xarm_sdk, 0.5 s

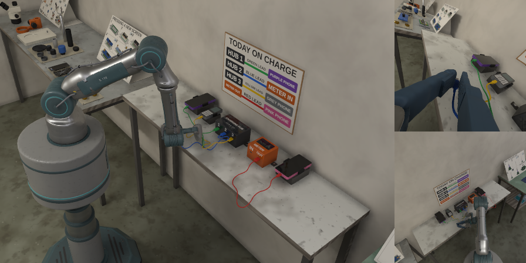R 510 42 914, 34 87 -35, 94 -31 12, 10. Base. Camera -7 -1445 2024, 31 74 -59, 92 -38 1
arm.set_servo_cartesian([509.9, 42.0, 914.5, 160.7, -68.3, 89.6])
arm.set_gripper_position(93)
base.move(0.0, 0.0, 0.0)

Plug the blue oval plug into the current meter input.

arm.set_servo_cartesian([523.9, -25.4, 915.1, 161.2, -68.5, 72.4])
arm.set_gripper_position(51)
base.move(0.0, 0.1, 0.0)
